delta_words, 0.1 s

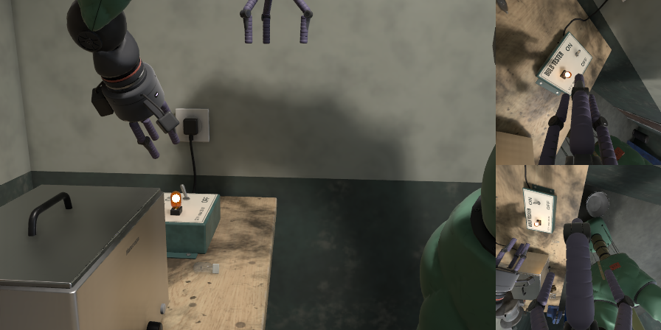R 46 -6 886, 0 100 0, 77 0 64, 102. L -152 159 795, 20 78 60, 36 -63 69, 36. Camera 1269, 0 25 97, 100 0 0

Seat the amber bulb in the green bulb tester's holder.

R right 0 tipaway 0 L up 14 near 2 tipaway 0
